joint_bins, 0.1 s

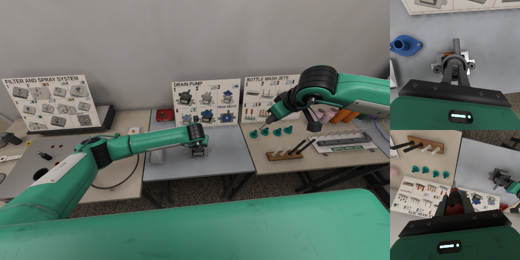R joints 108 76 -106 135 -106 81 -141, 466 -347 1216, 34 -8 -94, -33 92 -20, 33. L joints 55 13 -86 95 -144 80 68, 541 -63 954, 35 -10 -93, -27 -96 0, 15. Torso joints 839. Base. Head -5 53. Camera 130 -9 1622, 60 -6 -80, -9 -100 0

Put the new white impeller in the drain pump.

128 128 128 128 128 128 128 0 128 128 128 128 128 128 128 0 128 128 128 128 128 128
